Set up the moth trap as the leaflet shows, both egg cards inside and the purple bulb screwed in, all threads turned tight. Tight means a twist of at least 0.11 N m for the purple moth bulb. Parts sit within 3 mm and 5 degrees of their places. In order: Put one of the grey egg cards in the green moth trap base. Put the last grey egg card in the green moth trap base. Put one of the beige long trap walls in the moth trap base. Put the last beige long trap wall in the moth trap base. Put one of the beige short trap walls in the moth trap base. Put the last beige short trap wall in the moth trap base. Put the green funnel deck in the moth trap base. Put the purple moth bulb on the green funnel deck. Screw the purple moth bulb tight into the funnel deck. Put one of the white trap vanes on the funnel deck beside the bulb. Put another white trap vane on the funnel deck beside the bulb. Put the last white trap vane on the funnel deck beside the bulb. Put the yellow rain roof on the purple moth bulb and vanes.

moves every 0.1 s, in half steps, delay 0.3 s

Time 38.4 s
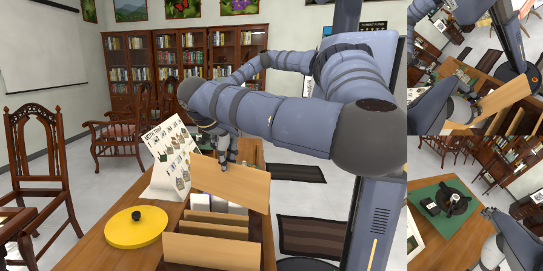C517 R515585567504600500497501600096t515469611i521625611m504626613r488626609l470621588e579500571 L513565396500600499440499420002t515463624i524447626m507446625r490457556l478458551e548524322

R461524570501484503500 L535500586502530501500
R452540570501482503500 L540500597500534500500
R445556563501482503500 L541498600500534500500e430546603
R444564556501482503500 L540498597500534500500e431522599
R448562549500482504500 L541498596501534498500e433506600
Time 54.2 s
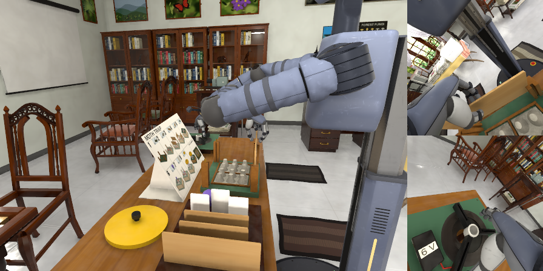C517 R491605600500600499468501595096t515468611i521625611m504625613r488626609l470621588e569518564 L554581495504599512403501522019t515471624i523436626m507437625r490461568l479461559e508535423

Li500506500m500506500
Lt500494500i500506500m500506500
Lt500496499i500503499m499501499
L500500500t501492497i499504498m499502498r500500498l500499499
Lt501487495i498506497m499504497r500500497l500500498
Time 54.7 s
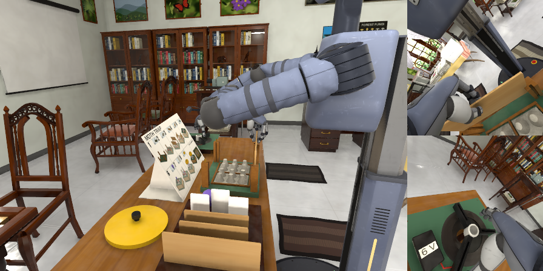C517 R491605600500600499468501595096t515468611i521625611m504625613r488626609l470621588e569518564 L554581493505599515403501523004t515464625i524445626m507444626r490460566l479461559e507536420

Lt501485495i499505497l501500497
Li499504498r500500497l501500497
Lt501486495i499504497r500500497
Lr500500497l500500498
L502498501
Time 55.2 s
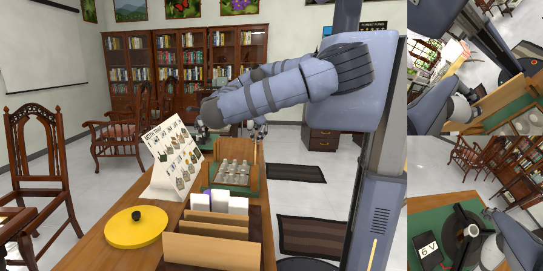C517 R491605600500600499468501595096t515468611i521625611m504625613r488626609l470621588e569518564 L554581493505599515403501523002t515464625i523448626m506447625r490460564l479461558e507536420

L501496503499500502500t501488496i498507497r500500497l500500498
L501492503496500503500
L503490504495500502500
L504488505495500502500r499499498l500499498
L502488505494500503500
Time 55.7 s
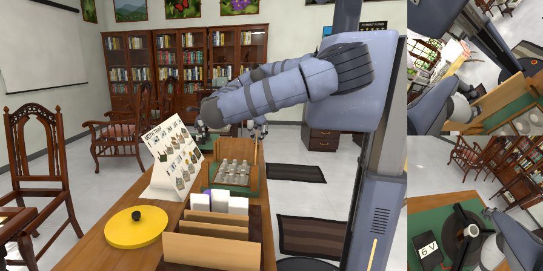C517 R491605600500600499468501595096t515468611i521625611m504625613r488626609l470621588e569518564 L554580494504599515403501523002t515462624i524446626m506445625r491460560l479461554e508536421

L502488505492500502500
L503490504492500502500r500499499l500499499
L503490504494500503500
L502488505494500503500
L502488505495500502500r500498499l500499500
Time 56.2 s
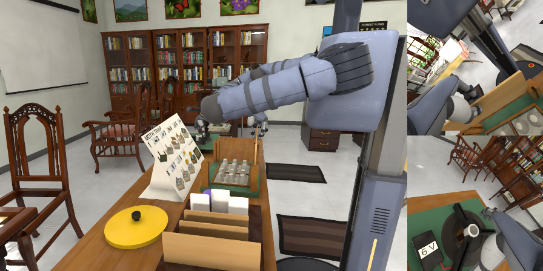C517 R491605600500600499468501595096t515468611i521625611m504625613r488626609l470621588e569518564 L554578495502600509403500523002t515462624i523446626m506445625r490459557l479460552e508533425

L503488504495500502500
L503488504494500503500
L503488504495500502500
L501488503497500501500
L500490500
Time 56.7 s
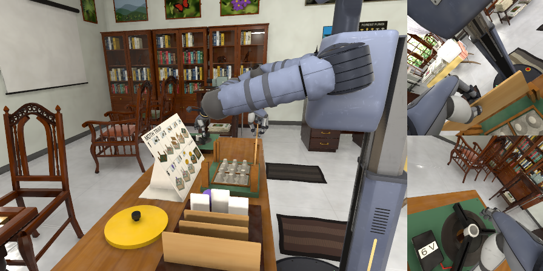C517 R491605600500600499468501595096t515468611i521625611m504625613r488626609l470621588e569518564 L555575496500600503403500523002t515462624i523446626m506445625r490457556l478458551e509531429

L500496500
hold
hold
L498504499504500493500
L495506497507500488500
